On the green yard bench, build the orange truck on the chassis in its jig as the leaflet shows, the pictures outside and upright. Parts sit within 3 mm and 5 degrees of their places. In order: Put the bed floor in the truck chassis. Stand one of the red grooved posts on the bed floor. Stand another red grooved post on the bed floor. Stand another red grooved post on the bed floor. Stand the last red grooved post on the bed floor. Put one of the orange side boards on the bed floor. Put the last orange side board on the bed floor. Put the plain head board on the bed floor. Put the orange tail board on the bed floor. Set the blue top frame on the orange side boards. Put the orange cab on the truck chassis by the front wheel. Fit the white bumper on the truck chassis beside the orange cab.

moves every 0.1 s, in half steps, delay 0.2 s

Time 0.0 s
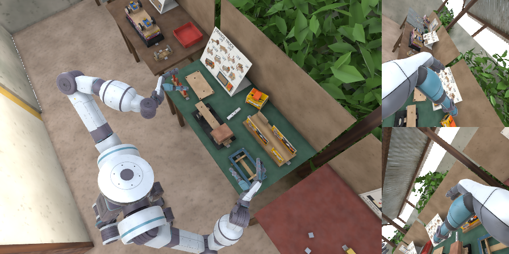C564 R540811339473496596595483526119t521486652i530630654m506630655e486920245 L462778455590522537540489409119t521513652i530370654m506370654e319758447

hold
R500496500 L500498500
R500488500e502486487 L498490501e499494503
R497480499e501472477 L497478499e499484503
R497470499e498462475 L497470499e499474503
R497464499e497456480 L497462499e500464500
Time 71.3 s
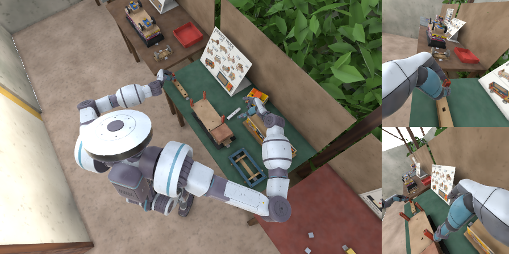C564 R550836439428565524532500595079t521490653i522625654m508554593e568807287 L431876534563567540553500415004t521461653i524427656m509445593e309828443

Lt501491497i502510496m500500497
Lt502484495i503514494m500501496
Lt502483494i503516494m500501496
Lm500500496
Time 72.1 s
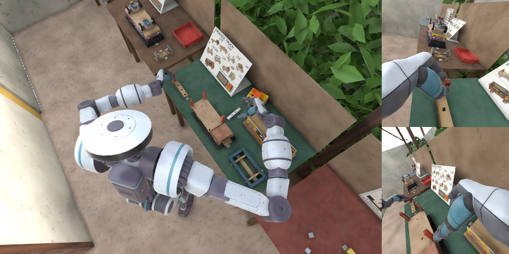C564 R550836439428565524532500595079t521490653i522625654m508554593e568807287 L431876534563567540553500415001t521459652i525429655m509446585e309828443

L500468500m500500496
L500470500
L501480502
Lm500499498
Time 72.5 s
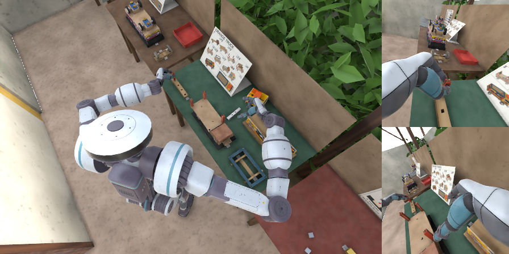C564 R550836439428565524531500595079t521490653i522625654m508554593e568807287 L431870534563567540554500416001t521459653i525429655m509446580e308827444

L500500500
hold
L500496500
L502482499e498488507
L503462495e496480512
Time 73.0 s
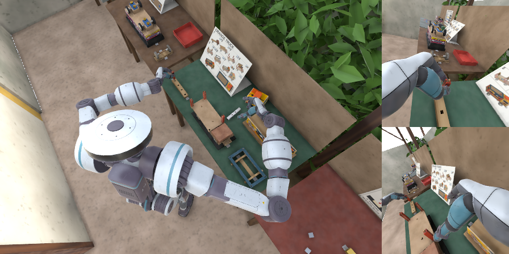C564 R550836439428565524532500595079t521490653i522625654m508554593e568807287 L431869534563567540553500416002t521459653i525429655m509445579e308826444

L511440484500504500500t504484495m500499500e492474513
L521430468498510501500e489472512
L533422447499518503500e489470510
L543430426499524503500e489474510
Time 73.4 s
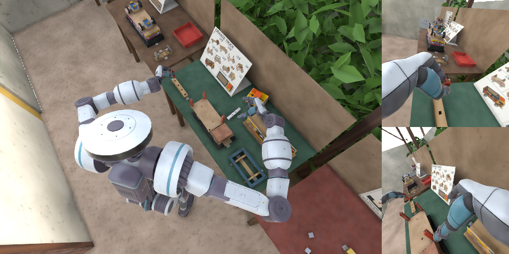C564 R550836439428565524531500595079t521490653i522625654m508554593e568807287 L433860532564567538552500415002t521459653i525429655m509444579e307821447

L552442415500528500500e492478509
L554454410498530501500e496484508
L556454409498530501500e501484510
L557460407498532501500e504486511
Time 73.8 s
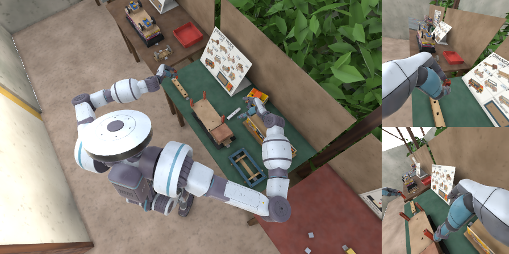C564 R550836439428564524531500595079t521490653i522625654m508554593e568807287 L442847516568568527537500407002t521459653i525429655m509444579e305817448

L559462406497532499500e506486513
L559462406497534499500e511486515
L560464408498534501500e519486519
L564466409498536501500e527488523
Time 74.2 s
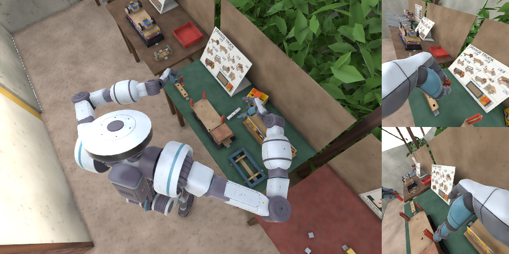C564 R550836439428565524531500595079t521490653i522625654m508554593e568807287 L455838496573568511516498401002t521459653i525429655m509444579e307814451

L572462414497536499500e537486528
L576466418497538499500e544486531
L576464418497538499500e551486533
L573464416497536499500e556486534
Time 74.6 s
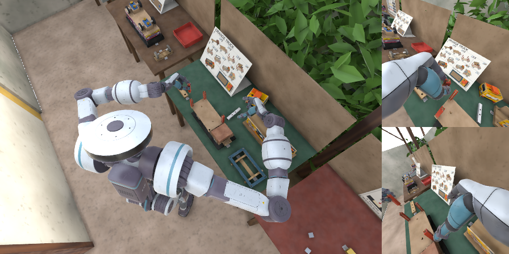C564 R549836439428565524531500595079t521490653i522625654m508554593e568807287 L468831476573568492491497400002t521459653i525429655m509444579e315812457

L572462412497534499500e561484532
L569462409498534501500e565482531
L564466407498534501500e567484528
L560476404497532499500e565490524
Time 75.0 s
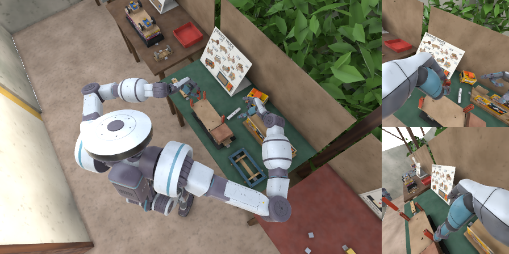C564 R549836439428565524531500595079t521490653i522625654m508554593e568807287 L483823458568568473467496406002t521459653i525429655m509444579e328809463

L553494400497532499500e560502516
L541514404497530499500e551510506
L524554420497530499500e523524494
L508584442497530499500e500532487
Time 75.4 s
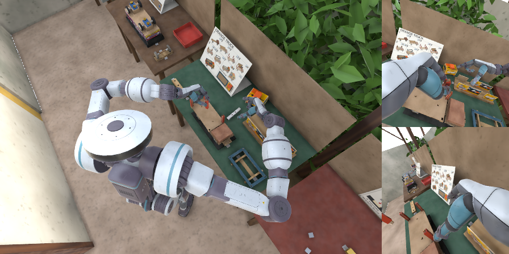C564 R550836439428565524531500595079t521490653i522625654m508554593e568807287 L495820437560568457446495416002t521459653i525429655m509444579e341809467

L501606470497528499500e487528486
L499614492497526499500
L501610504497520499500t505484496
L502596506498514501500
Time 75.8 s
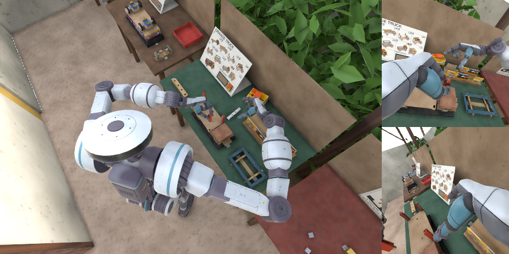C564 R549836439428565524532500595079t521490653i522625654m508554593e568807287 L496838425550567445430494429002t521459653i525429655m509444579e340814464

L501572504498508501500
L498550501e497512492
L498528501e498508494
Le499504498
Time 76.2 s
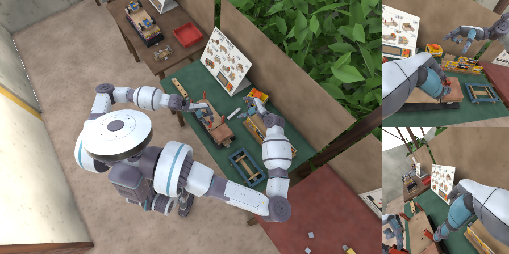C564 R550836439428565524532500595079t521490653i522625654m508554593e568807287 L496857425544566439423493437002t523459653i525429655m509444579e339817462

hold
hold
L499500498502502499500
L497502497505506496500
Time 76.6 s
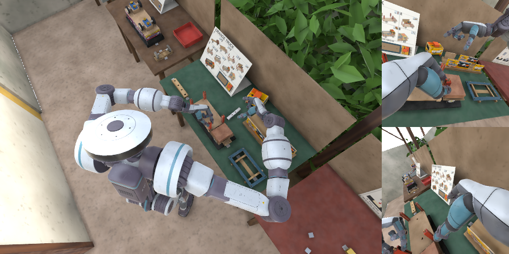C564 R549836439428565524532500595079t521490653i522625654m508554593e568807287 L496858425544566439423493436002t523459653i525429655m509444579e339818462

L494506496507508496500
L495508497505508496500
L497510497503506497500
L497510499t502484495
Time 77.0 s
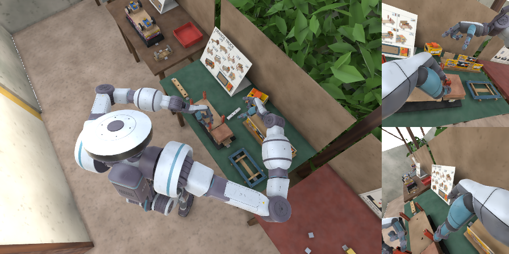C564 R550836439428565524531500595079t521490653i522625654m508554593e568807287 L495859425543567439420497440002t523459653i525429655m509444579e339816463

L499510498
L500510500
L500510500
L500508500
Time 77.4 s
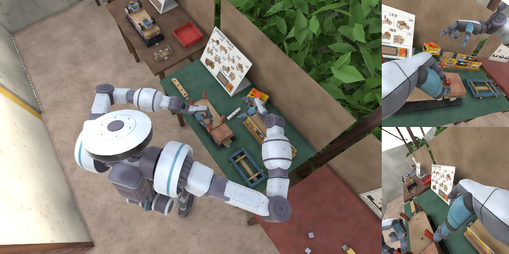C564 R550836439428565524532500595079t521490653i522625654m508554593e568807287 L495861424543567439419498441002t523459653i525429655m509444579e338817462

hold
hold
hold
L501508502
